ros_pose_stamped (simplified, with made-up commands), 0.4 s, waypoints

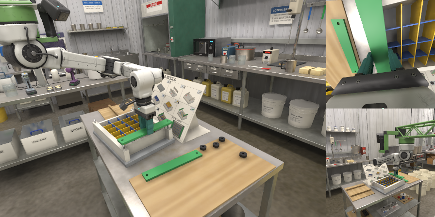R 683 -222 121, -1 0 -100, -11 99 0, 43. Base. Camera 385 -888 526, 46 79 -39, 85 -53 -7
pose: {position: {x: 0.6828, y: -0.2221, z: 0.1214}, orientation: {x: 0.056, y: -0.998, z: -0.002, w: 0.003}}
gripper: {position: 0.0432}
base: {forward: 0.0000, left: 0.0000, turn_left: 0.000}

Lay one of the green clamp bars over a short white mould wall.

pose: {position: {x: 0.6832, y: -0.2218, z: 0.1039}, orientation: {x: 0.056, y: -0.998, z: 0.001, w: -0.001}}
gripper: {position: 0.0332}
base: {forward: 0.0000, left: -0.0001, turn_left: 0.000}
